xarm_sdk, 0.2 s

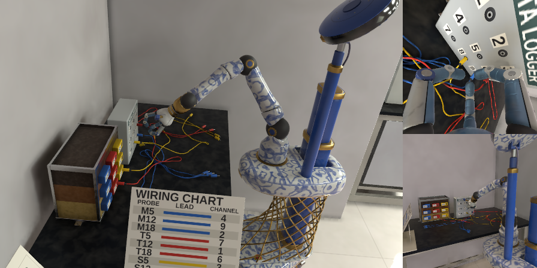R 678 -89 133, 72 -16 -67, 16 -91 38, 20, tips 0 -18 132, 15 9 132, -15 9 132. Base. Camera 710 1411 990, -17 -85 -50, -99 15 7
arm.set_servo_cartesian([677.6, -88.7, 132.7, 150.3, -39.2, 29.7])
arm.set_gripper_position(117)
arm.move_thumb(0.0, -18.5, 132.2)
arm.move_index(14.9, 8.6, 132.4)
arm.move_middle(-15.3, 8.8, 132.3)
base.move(0.0, 0.0, 0.0)

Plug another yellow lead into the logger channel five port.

arm.set_servo_cartesian([660.9, -85.1, 153.6, 144.1, -43.8, 33.8])
arm.set_gripper_position(132)
arm.move_thumb(0.0, -19.5, 132.0)
arm.move_index(16.3, 9.5, 132.4)
arm.move_middle(-16.4, 9.7, 132.4)
